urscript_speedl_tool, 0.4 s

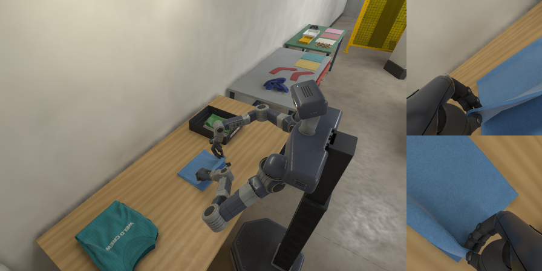R 123 1121 1111, 53 78 -32, -67 62 41, 1, tips 14 39 123, 24 55 125, 6 56 124, -10 43 56, -22 42 51. L -16 1121 913, -28 95 17, 80 32 -50, 0, tips 15 -43 122, 23 -57 125, 6 -55 124, -10 -43 56, -22 -42 51. Base. Camera 1987, 0 64 77, 100 0 0

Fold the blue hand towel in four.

speedl(in_tool([0.014, 0.011, 0.070, 0.02, -0.01, 0.00]), a=5) # right
rq_move(255) # right
set_thumb([0.000, 0.000, 0.000]) # right
set_index([0.000, 0.000, 0.000]) # right
set_middle([0.000, 0.000, 0.000]) # right
set_ring([0.000, 0.000, 0.000]) # right
set_little([0.000, 0.000, 0.000]) # right
speedl(in_tool([-0.014, 0.049, 0.047, 0.10, 0.01, 0.01]), a=5) # left
rq_move(255) # left
set_thumb([0.000, 0.000, 0.000]) # left
set_index([0.000, 0.000, 0.000]) # left
set_middle([0.000, 0.000, 0.000]) # left
set_ring([0.000, 0.000, 0.000]) # left
set_little([0.000, 0.000, 0.000]) # left
set_base([0.000, 0.000, 0.000])
